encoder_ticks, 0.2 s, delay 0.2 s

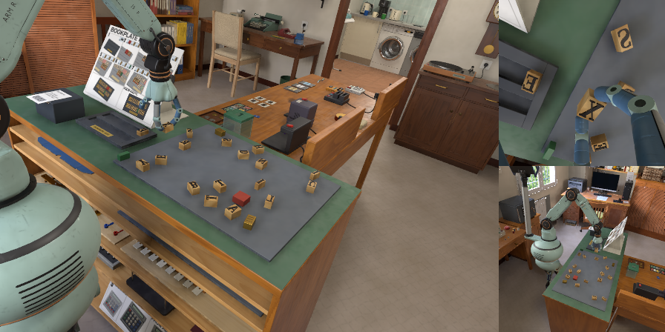R joints 87 31 106 12 37 88, 7 -516 940, -1 -11 -99, -100 6 0, 93, tips 0 -111 126, 23 13 147, -23 13 147. Torso joints 276. Base. Camera -731 181 1412, 42 -75 -51, -81 -56 14
3039,2403,3254,2185,2467,3046,93,0,-111,126,23,13,147,-23,13,147,276,0,0,2048

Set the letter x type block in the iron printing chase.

2895,2382,3277,2158,2429,3178,78,0,-111,126,15,12,145,-15,13,145,276,0,0,2048
